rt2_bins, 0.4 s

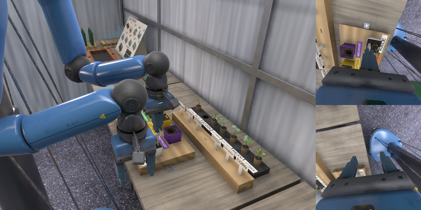R 260 -222 1002, 0 0 -100, -98 -17 0, 67. L 362 -26 993, 0 0 -100, -99 -17 0, 1. Base. Camera 218 -656 1457, 20 84 -50, 97 -23 -1

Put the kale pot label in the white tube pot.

0 128 128 128 128 128 128 74 128 128 125 128 128 128 255 128 128 128
